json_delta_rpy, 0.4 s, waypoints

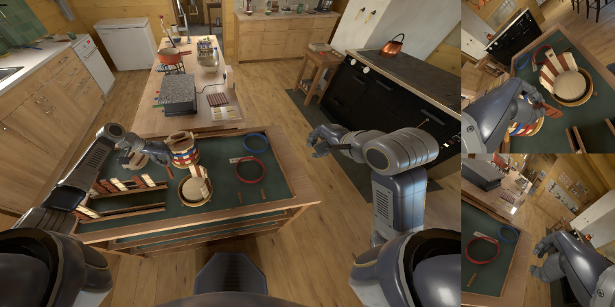R 431 -269 388, 21 0 -98, 98 -1 21, 23, tips 15 28 124, 24 66 125, 7 66 125, -10 40 66, -22 39 59. L 510 299 190, -1 0 -100, -34 94 0, 5, tips 15 -37 124, 24 -56 126, 6 -58 125, -10 -43 56, -22 -42 51. Base. Head 0 52. Camera 109 1 771, 62 0 -78, 0 -100 0

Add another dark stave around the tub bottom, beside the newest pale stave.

{"right": {"position": {"x": -0.2, "y": -0.2, "z": 0.0}, "thumb": {"thumb_x": 0.1, "thumb_y": -0.1, "thumb_z": 0.0}, "index": {"index_x": 0.0, "index_y": 0.1, "index_z": 0.0}, "middle": {"middle_x": 0.0, "middle_y": 0.1, "middle_z": 0.0}, "ring": {"ring_x": 0.0, "ring_y": 0.7, "ring_z": -0.5}, "little": {"little_x": 0.2, "little_y": 0.0, "little_z": 0.0}}, "left": {"position": {"x": 12.2, "y": -30.4, "z": 0.5}, "rotation": {"roll": 0.1, "pitch": -0.3, "yaw": -30.9}, "grip": 0.00, "thumb": {"thumb_x": 1.7, "thumb_y": -12.1, "thumb_z": -3.9}, "index": {"index_x": -1.0, "index_y": 6.7, "index_z": -2.9}, "middle": {"middle_x": 0.0, "middle_y": 6.3, "middle_z": -2.9}, "ring": {"ring_x": -0.1, "ring_y": -0.6, "ring_z": -0.3}, "little": {"little_x": 0.8, "little_y": 0.8, "little_z": 0.4}}, "base": {"forward": 0.0, "left": 0.1, "turn_left": 0.0}}
